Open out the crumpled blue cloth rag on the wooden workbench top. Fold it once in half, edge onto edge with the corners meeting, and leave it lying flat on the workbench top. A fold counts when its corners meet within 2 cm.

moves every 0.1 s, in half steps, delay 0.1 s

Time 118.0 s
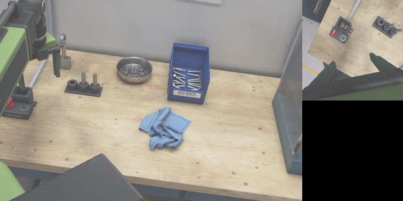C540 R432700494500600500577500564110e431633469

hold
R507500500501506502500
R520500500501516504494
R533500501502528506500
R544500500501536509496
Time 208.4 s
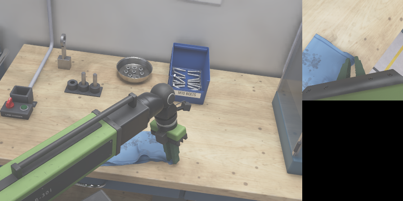C540 R544744459525597493573477435015e511679445

R500490500492502489500
R500480500488502477500
R497470500485500466500
R497458500482502458506
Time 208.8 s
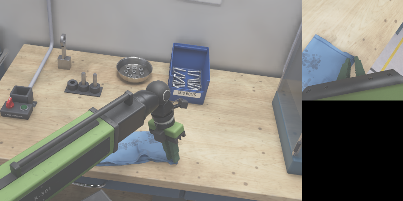C540 R544742459532594489570469436015e508679447

R494450502483502456500
R489442508484504455510
R481436514486504453500
R462436525491508457505
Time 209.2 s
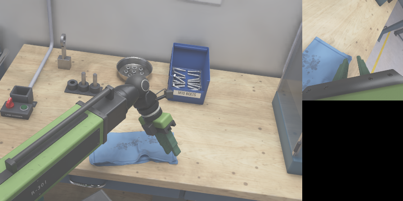C540 R543734460554582480558447439028e495679452

R436442541499514461500
R413454553507518468503
R399466561513520473500
R393474560516522478500
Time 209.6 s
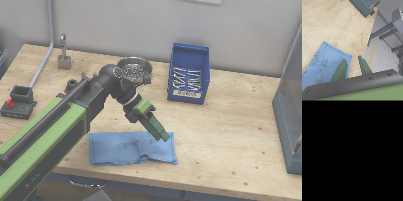C540 R532725466569568475540435435036e478679460

R393480560519522482500
R403486553517518485503
R423490543515514489500
R448496527510510493500
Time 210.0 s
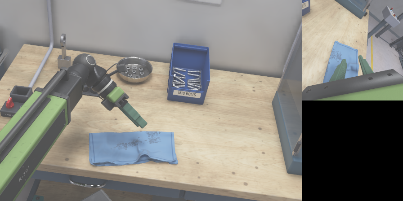C540 R515722476573563473525439425039e461679469

hold
hold
hold
hold
R502502496492494503503
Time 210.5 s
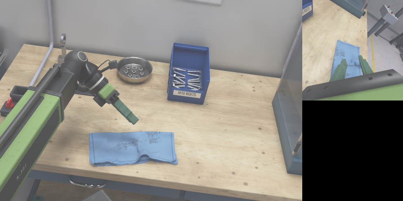C540 R510721479573563473521441422039e455679473

R506504491486488508507
R508506484478480511500
R509508479473474514504
R509510479470472517500
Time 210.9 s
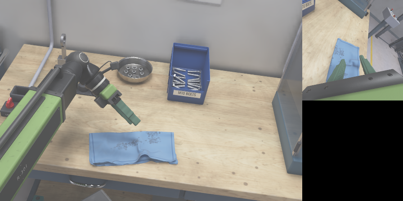C540 R511722477572563473529436429050e456679471

R511510477470472517503
R511512477471470518500
R511512477471470518504
R511514477471470518500
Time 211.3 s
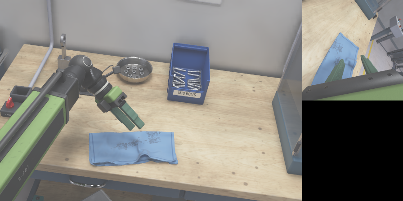C540 R513724473570566474547429447057e459679467

R511514477471470518503
R511516477472470520500
R511516477475470520503
R511518477475470520500
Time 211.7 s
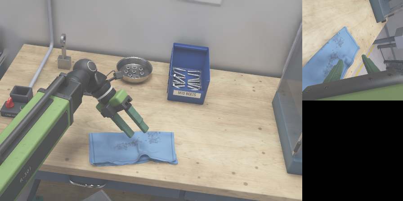C540 R515726469567570475563429469064e462679463

R511518477475468520503
R512518476476468522500
R514520478476468522500
R512520479479468522500
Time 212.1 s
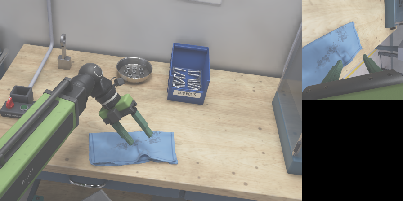C540 R517729465563574477575434492066e465679458

R510520480481468521503
R507516483485474516500
R506512488489480513500
R504508492493490507500
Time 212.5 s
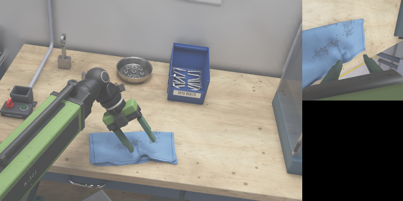C540 R519732462558579479582443512069e470679454

hold
hold
R500500500
hold
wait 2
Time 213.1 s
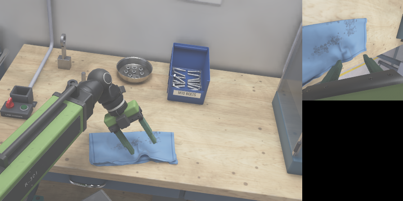C540 R519733461556580479583446516069e471679453

R500510500493504510500
R500516500485506521500
R501522502478510531500
R501522502476512535500
R498524501482512540500
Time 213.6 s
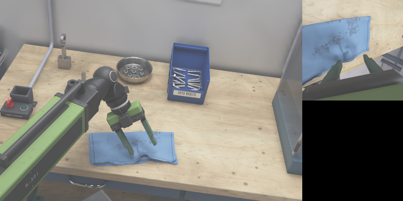C540 R519734461550582474586452516069e476679458

R498526501492510543500
R500532500506506543500
R500534500516504540500
R500536500527502534500
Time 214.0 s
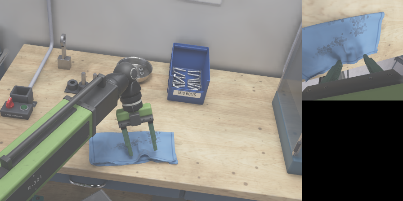C540 R519739461526590464597478514069e490679464

R500532500534502530500
R500526500540502525500
R500520500543500518500
R498512501538500515500
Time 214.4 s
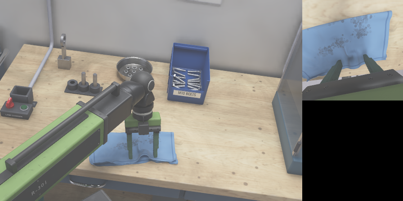C540 R519745461508598480599494510069e500679454

R500508503530500508500
R500504503518500504500
R500504503508500501507
hold
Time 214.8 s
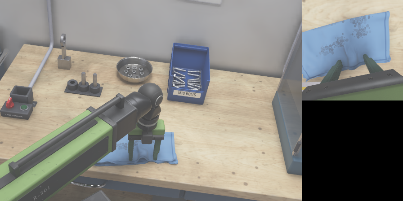C540 R519746461500600499600500510069e503679443

R500504503500498500512
hold
R502502503500498500507
hold
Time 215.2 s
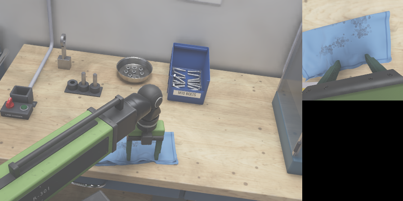C540 R519746461500600500599500510080e503679442

hold
hold
R504502502508498501500
R504502502518498504500
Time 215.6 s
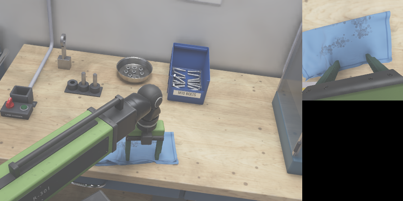C540 R519746461500600500599500510085e503679442

R502498503531500509500
R502492503537500513500
R502484503541500520500
R500476503542500524497
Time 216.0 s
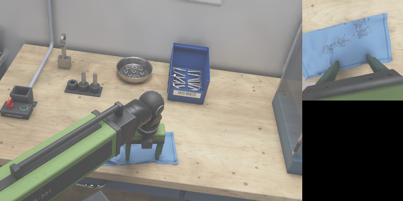C540 R518746461498599511599501510085e504679434

R497466502538500529500
R494460502535500531500
R493460500526498536500
R493462500516496540500
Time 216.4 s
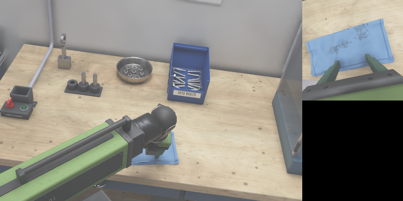C540 R518741461483592535598513512083e510679422

R491464501506494543500
R488464501497492544495
R483460500497494544500
R470454499499496543488
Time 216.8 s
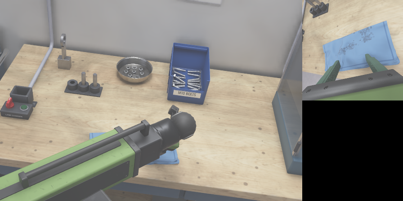C540 R517735461462583540592535516077e522679420

R443452499501504539500
R414456500500512534489
R392468504496518528500
R387478505491520521495
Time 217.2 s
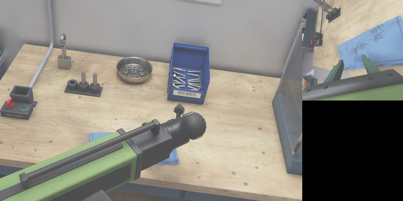C540 R509728461444572540582555515054e526679420

R405488505489516515500
R429494504491512511500
R460496502
R481498501
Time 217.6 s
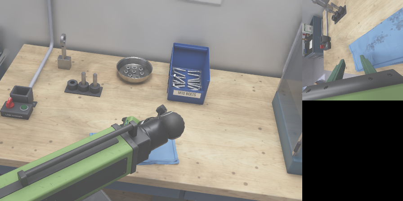C540 R494726462441569542577563504049e512679418

hold
hold
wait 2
R517496490504506499506
R535490480507512500514
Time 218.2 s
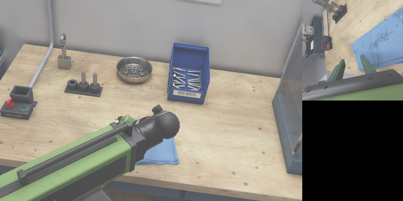C540 R490725462440568542576565502049e510679418

R557484466511518502500
R571480458512522503508
R581478451512522503500
R584478449512524503508
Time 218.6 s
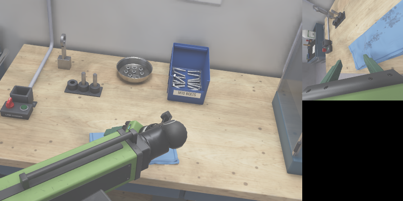C540 R496724458443566550576566500070e515679409

R583480445511522505500
R585482443508524504508
R583484440506522505500
R579486443507522503500
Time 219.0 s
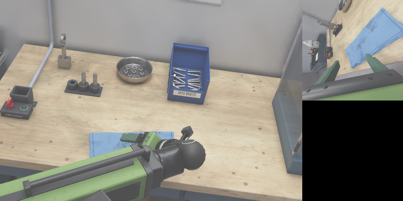C540 R512720448450560562573568493087e523679396

R562490453506520498500
R543494467506516495500
R523496484
R510498493502504499503
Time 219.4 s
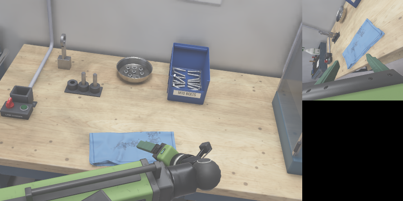C540 R524718440458557570572569488087e528679385

hold
hold
hold
hold
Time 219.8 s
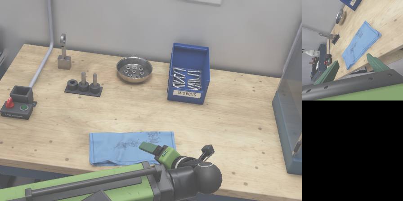C540 R525717439459557572572568487090e529679383

hold
R500500500
hold
hold
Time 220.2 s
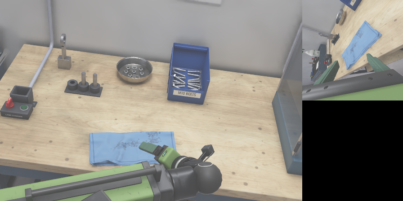C540 R525717439459557572572568487090e529679383

hold
hold
hold
hold
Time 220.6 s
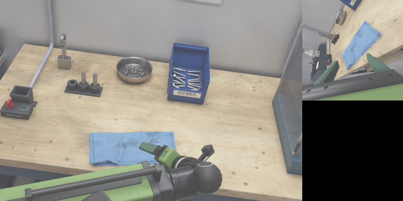C540 R525717439459557572572568487090e529679383

done
